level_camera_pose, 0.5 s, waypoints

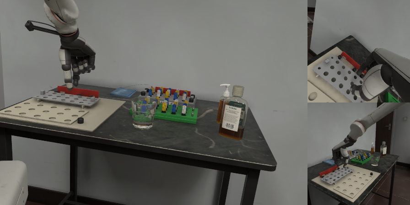R -282 244 1035, 3 100 1, 8 -2 100, 21, tips 21 37 177, 21 96 178, 9 62 105, -14 58 94, -31 55 85. Base. Camera 1078, 2 27 96, 100 -9 0
R429561509503600501508498600021t500500500i500500500m500500500r500500500l500500500 B500500500

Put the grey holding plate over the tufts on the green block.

R418562511500600500518500598021i500499500r500500499
